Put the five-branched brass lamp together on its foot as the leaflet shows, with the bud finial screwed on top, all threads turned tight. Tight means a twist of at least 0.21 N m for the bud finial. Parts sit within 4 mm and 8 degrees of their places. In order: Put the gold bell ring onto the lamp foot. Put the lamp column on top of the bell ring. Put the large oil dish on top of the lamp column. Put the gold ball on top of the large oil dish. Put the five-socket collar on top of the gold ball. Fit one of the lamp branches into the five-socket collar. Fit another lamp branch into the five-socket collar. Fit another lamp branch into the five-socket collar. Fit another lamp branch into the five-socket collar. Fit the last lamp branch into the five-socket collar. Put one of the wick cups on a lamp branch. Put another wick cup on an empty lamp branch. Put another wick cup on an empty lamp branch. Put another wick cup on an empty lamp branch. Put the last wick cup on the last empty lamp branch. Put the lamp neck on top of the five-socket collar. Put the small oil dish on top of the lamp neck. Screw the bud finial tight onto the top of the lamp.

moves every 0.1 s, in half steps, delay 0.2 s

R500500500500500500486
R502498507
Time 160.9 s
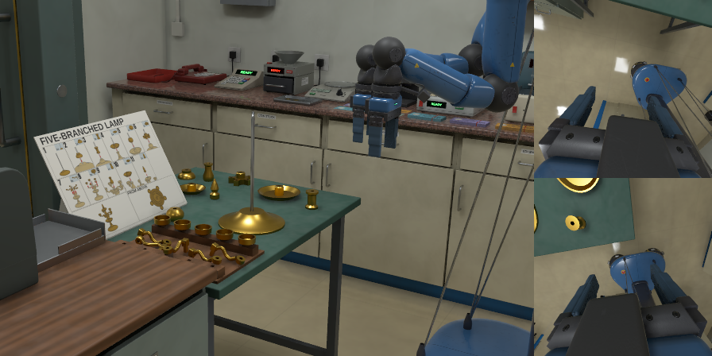C516 R572611756500600500550500587094e651554769 L569597662500600500550500587094e642563683

R504496517
R510494537500498503500
R515492560503494505500
R518490581505490507500
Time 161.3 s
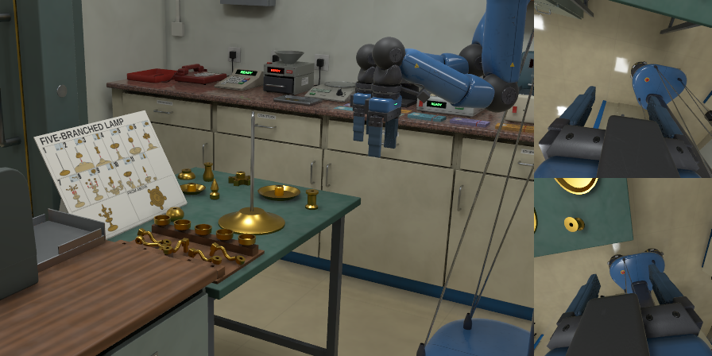C516 R573610761499600500549500587080e653555771 L569597662500600500550500587094e642563683

R520488593505488510500
R521486599505486512500
R521486599507484514500
R521486599508484515500
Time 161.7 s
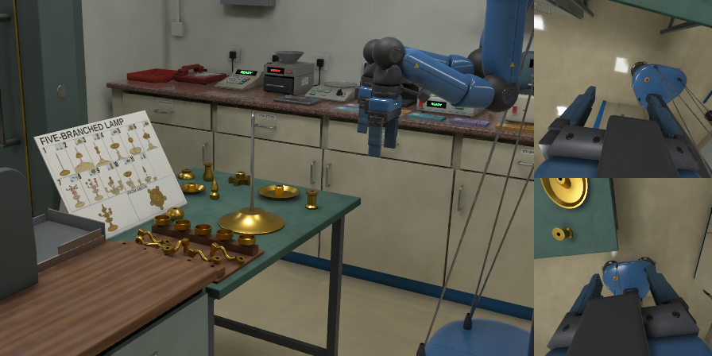C516 R577608780492600503541501591080e661559776 L569597662500600500550500587094e642563683

R519486598508484515500
R519486598505484515500
R519486598505482515500
R521484599505484515500
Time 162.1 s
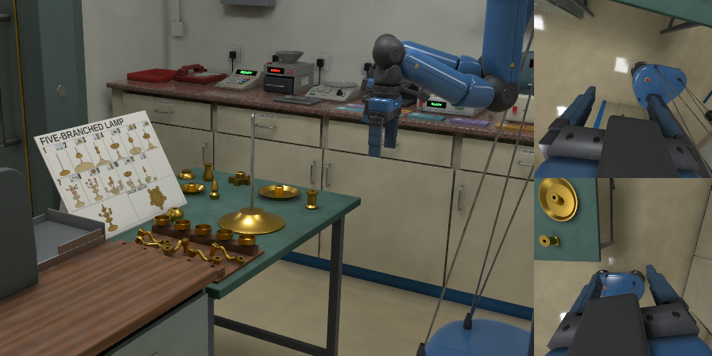C516 R581604802480598505529501596080e670561780 L569597662500600500550500587094e642563683

R521486599504486514500
R519486592504488511500
R518488581504492508500
R514490561503496505500
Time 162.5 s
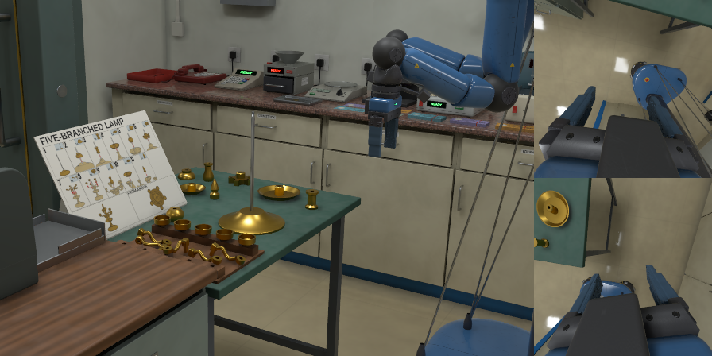C516 R586601823469595505518501598080e674561784 L569597662500600500550500587094e642563683

R509494539
R504496520502498501500
hold
R502498501500500500500
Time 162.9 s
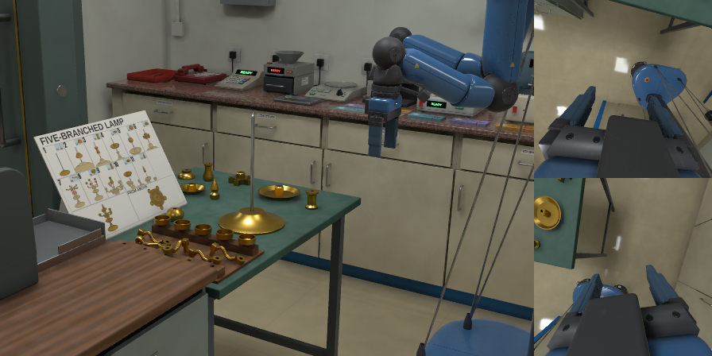C516 R588600833466594505515500599080e673561787 L569597662500600500550500587094e642563683

hold
R500500500
B501498503
B503494509
B507488518
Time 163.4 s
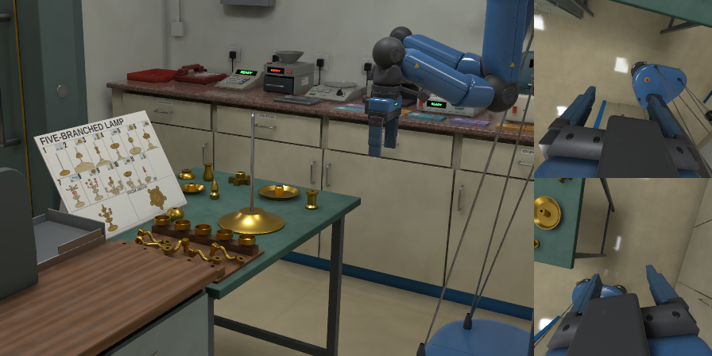C516 R588600833466594505515500599080e673561787 L569597662500600500550500587094e642563684

B511482528
B514476537
B517472545
B520467553
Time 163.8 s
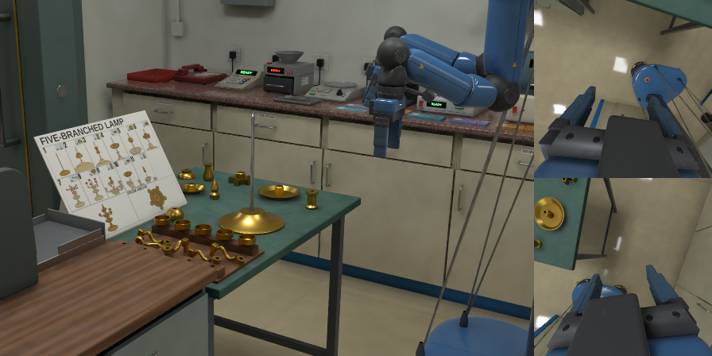C516 R581599833466594503508500600080e667561795 L573597661500600500544500590094e644563689

B523463560
B525459566
B528456571
B530454575
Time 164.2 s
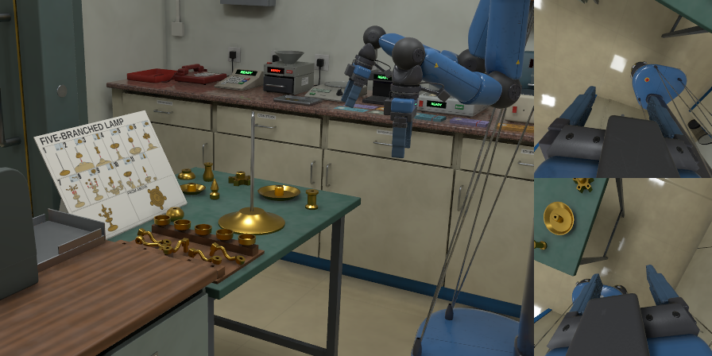C516 R562600833466594497492500600080e653561810 L583597662500600500528500596094e649563702

B531452578
B531451579
B532451580
B532452579
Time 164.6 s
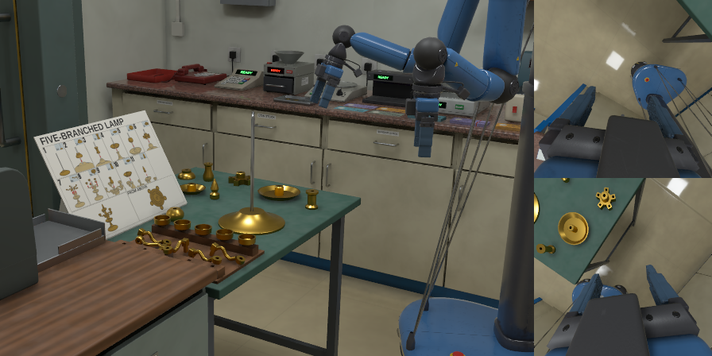C516 R536600827467594489469500595080e630561826 L596597666500600500505500600094e652563720

B531452578
B529454575
B528456572
B526459567
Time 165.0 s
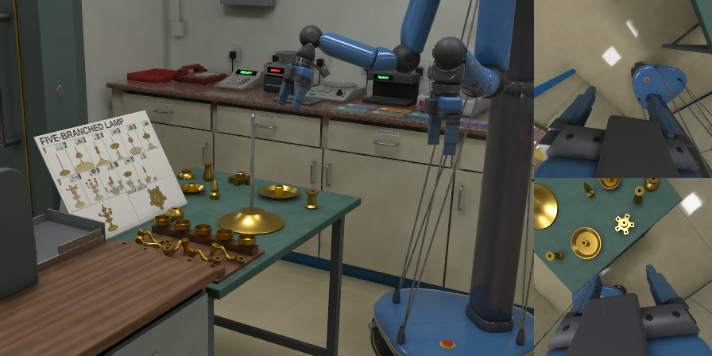C516 R512600814471594482447500585080e603561835 L609597672500600500481500598094e650563738

B524462561
B520466554
B517471547
B514476539
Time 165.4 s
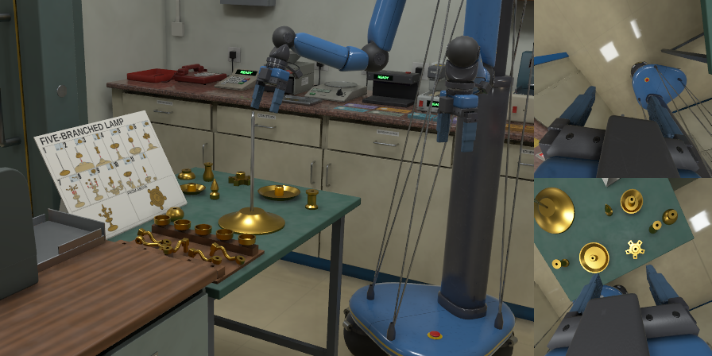C516 R495600800475594476431500573080e581561838 L618597680500600500462500592094e645563751

B511481530
B508486521
B504493511
hold
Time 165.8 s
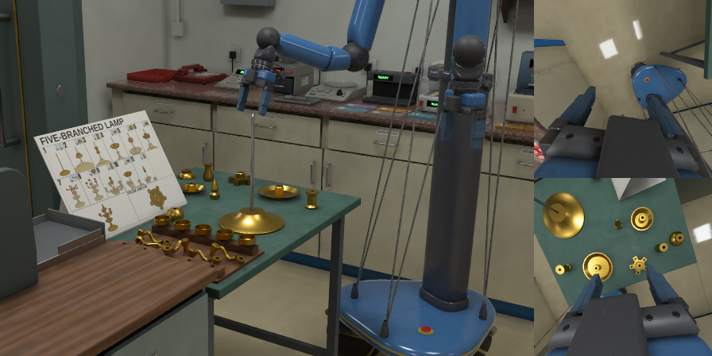C516 R486600790478594474424500565080e570561838 L622597684500600500452500588094e642563758

hold
hold
hold
hold
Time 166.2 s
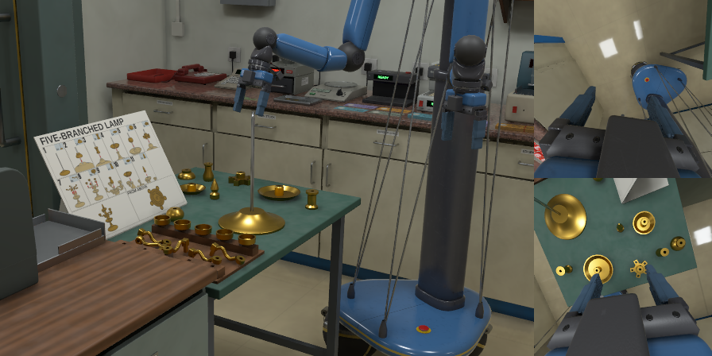C516 R486600789478594474423500564080e569561838 L623597685500600500451500587094e642563758

hold
R499502502 L499502502
R500510500e500510500 L500510500e500510500
R503522500e500524500 L503522500e500524500
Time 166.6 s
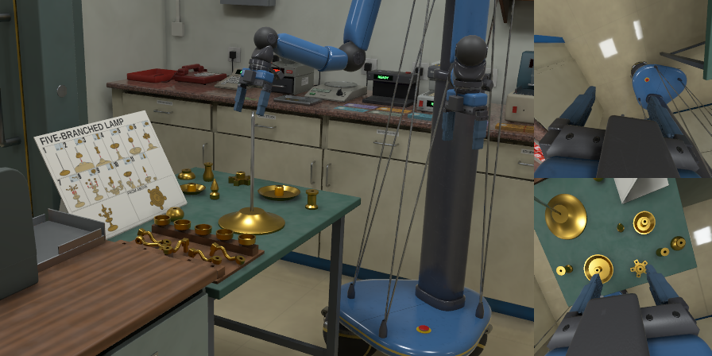C516 R486600789478594474423500564080e569561838 L623597685500600500451500587094e642563758

R501534498e500536500 L503534500e500536500
R500544500e500540500 L500544500e500540500
R500550500e502542501 L497550500e500542503
R500548500e502542501 L499548502e500542503
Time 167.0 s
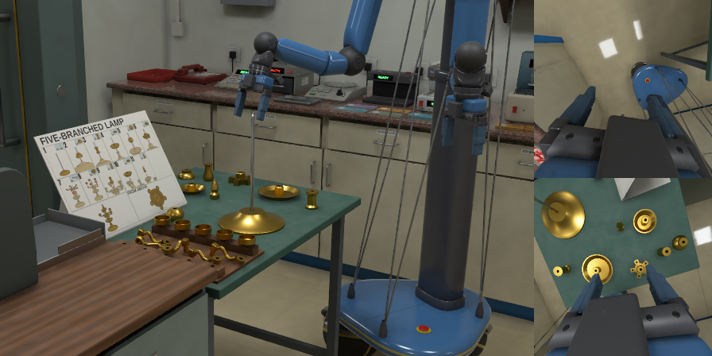C516 R486606789478594474423500564080e569568838 L623603685500600500451500587094e642570758

R500542500e500542500 L500542500e500542500
R500540500e500542500 L501540498e500542500
R500540500e500542500 L501540498e500542500
R500540500e500542500 L500540500e500542500
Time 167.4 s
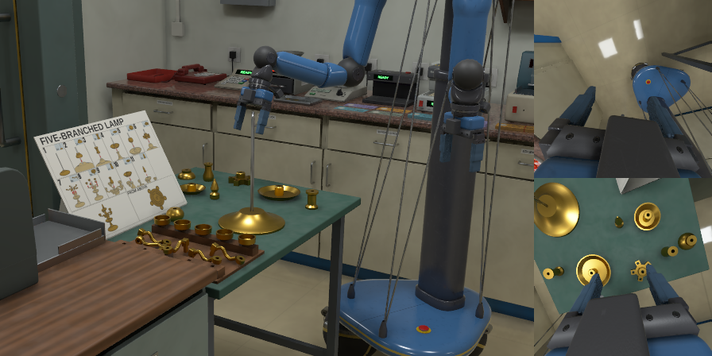C516 R486617789478594474423500564080e570577838 L623613685500600500451500587094e642579759

R500540500e500542500 L500540500e500542500
R500542500e500542500 L500542500e500542500
R500540500e500542500 L500540500e500542500
R502542501e500542500 L500540500e500542500
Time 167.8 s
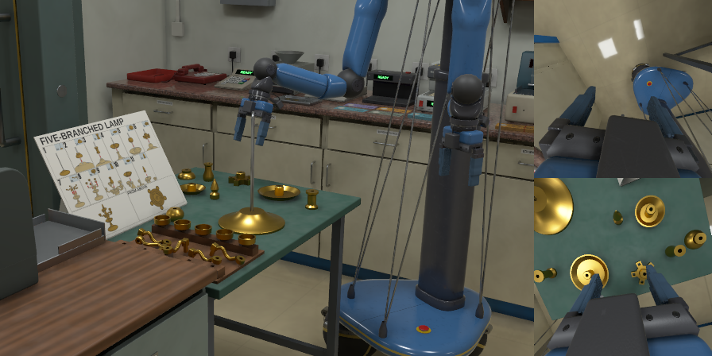C516 R486626789478594474423500564080e570586838 L623623685500600500451500587094e642589759

R500542500e500542500 L500542500e500542500
R500540500e500542500 L500540500e500542500
R500534500e498542499 L500536500e498542499
R500526500e498540499 L500526500e498540496
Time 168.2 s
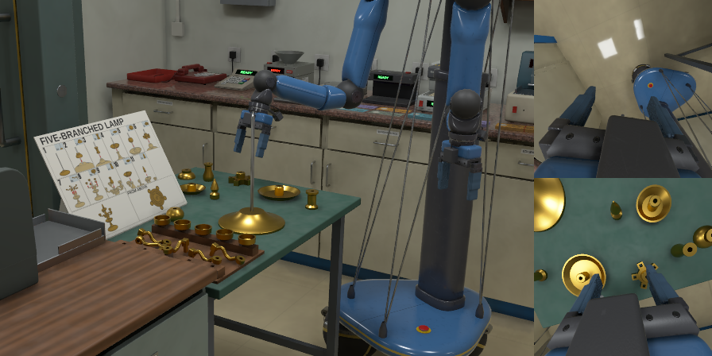C516 R486635789478594474423500564080e570596838 L623632685500600500451500587094e642598759

R500514500e498524499 L502514501e500524497
hold
L500500500
hold
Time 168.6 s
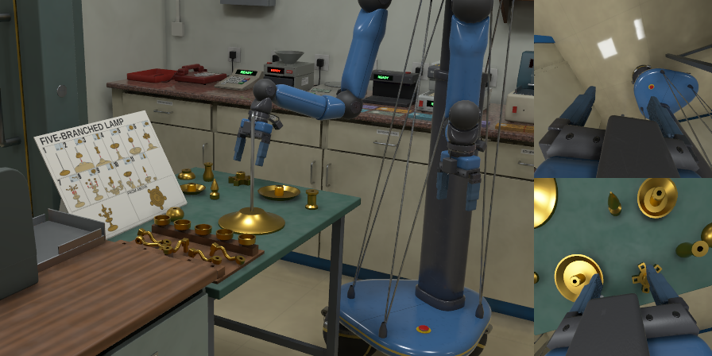C516 R486640789478594474423500564080e569601838 L623637685500600500451500587094e642603758

hold
R492502506
R483500514499500502500
R465494528496502505500
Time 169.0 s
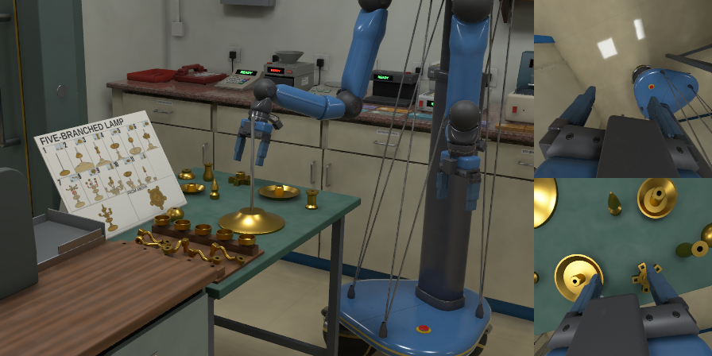C516 R486640789478594474423500564080e569601838 L623637685500600500451500587094e642603758

R448488543493502505500
R433480554492502506500
R424478562489504509500
R420482566487506512500
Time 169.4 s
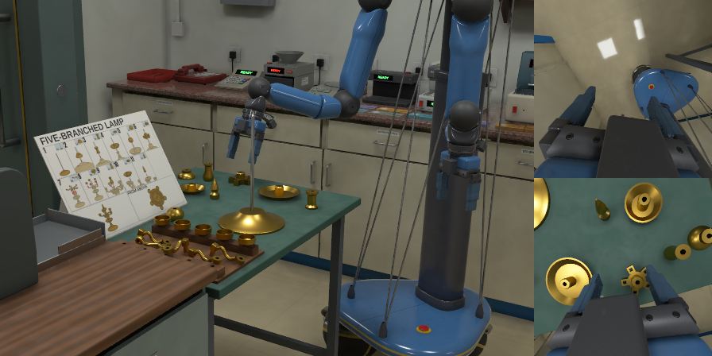C516 R477638796475592470423500564080e564600840 L623637685500600500451500587094e642603758

R419490568487506512500
R419502565486506514500
R420516563486506514500
R429530555487506512500
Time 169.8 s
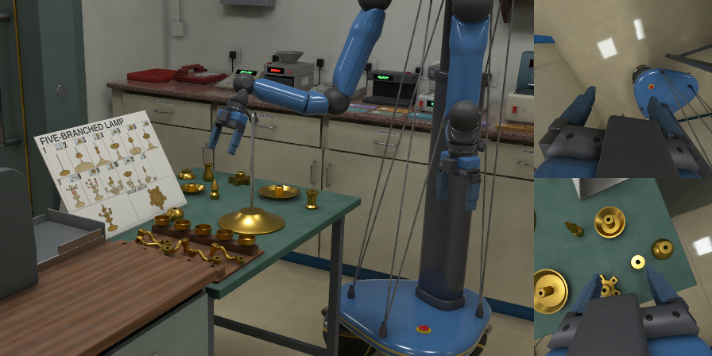C516 R459635810466586463426500567080e556597844 L623637685500600500451500587094e642603758

R438538545488504514500
R455536528491504511500
R473528514495504506500
R486518504497502503500
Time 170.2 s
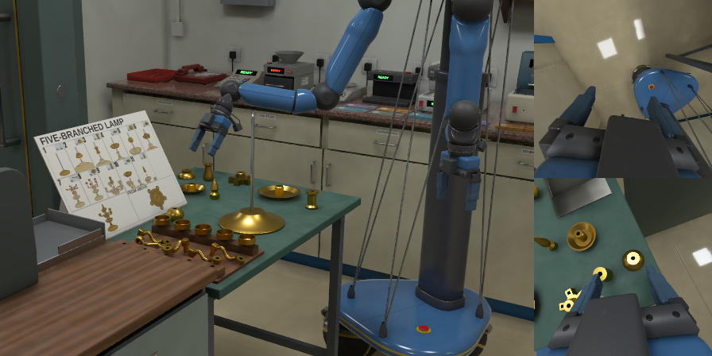C516 R444642822457579455428500570080e549595848 L623637685500600500451500587094e642603758

R496510499
R498502499500500503500
hold
hold
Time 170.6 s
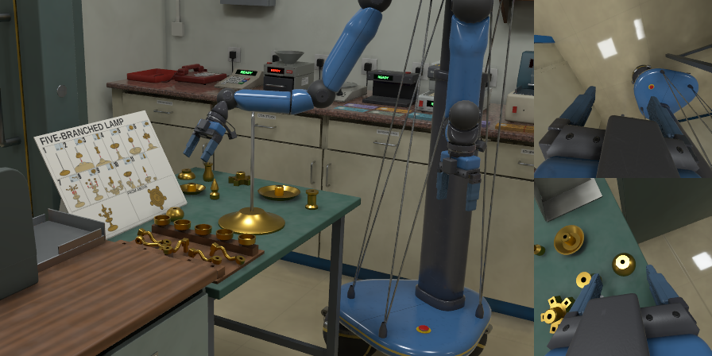C516 R441645823455577454429500570080e547594848 L623637685500600500451500587094e642603758

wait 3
R498504496
R494510492
R488518490
R483524486498500499500
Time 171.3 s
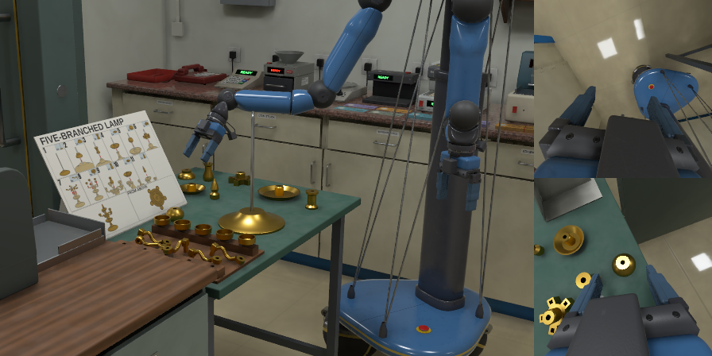C516 R441646822455577455429500570080e547594848 L623637685500600500451500587094e642603758

R480532480
R480536478
R481534479
R483528483
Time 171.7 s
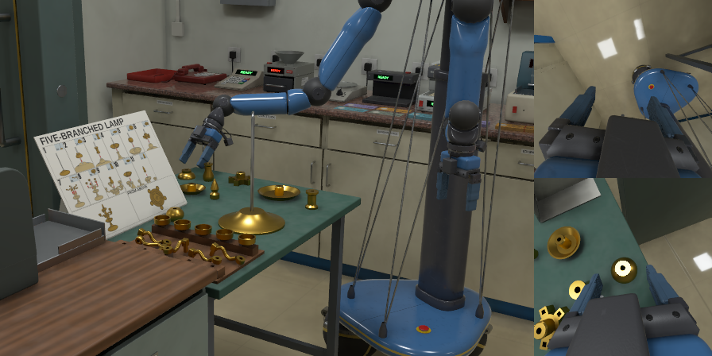C516 R437652818455577454429501570080e541590846 L623637685500600500451500587094e642603758

R488518490
R494512492
hold
hold
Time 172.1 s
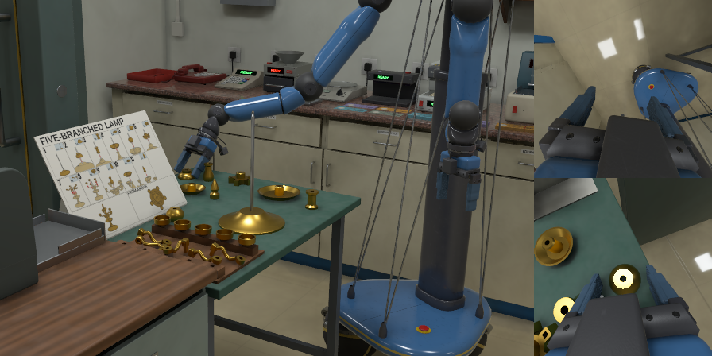C516 R434658815455577454429501570080e535587845 L623637685500600500451500587094e642603758

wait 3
R500500500500500500460
R500500500500500500460
R500500500500500500460
hold
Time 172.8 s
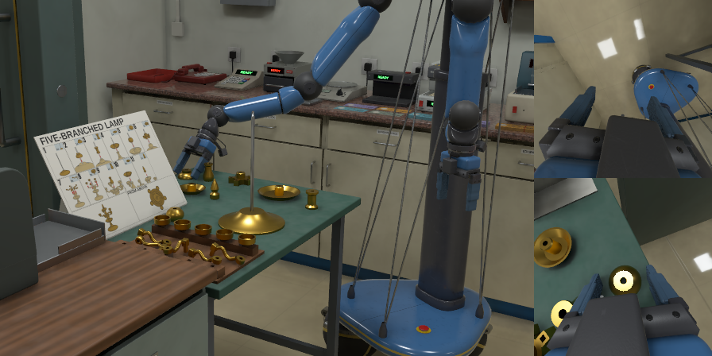C516 R433658815455577454429500570080e535587845 L623637685500600500451500587094e642603758

R500500500500500500460
R500500500500500500490
R500496500500500500490
R502490501500500500490
